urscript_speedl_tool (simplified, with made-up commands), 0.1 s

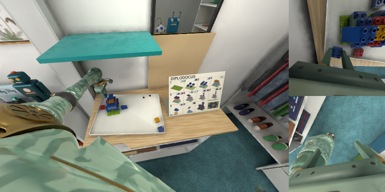R 387 651 -74, 0 100 0, 86 0 -51, 110. L -329 581 553, 1 100 1, -5 1 -100, 30. Base. Head 31 47. Camera 647, 0 73 68, 100 0 0

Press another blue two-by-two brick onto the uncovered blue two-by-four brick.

right: speedl(in_tool([0.000, 0.000, 0.000, 0.00, 0.00, 0.00]), a=5)
right: rq_move(0)
left: speedl(in_tool([0.079, 0.099, -0.181, -0.01, -0.02, -0.25]), a=5)
left: rq_move(255)
set_base([0.000, 0.000, 0.00])
set_head([0.00, 0.00])
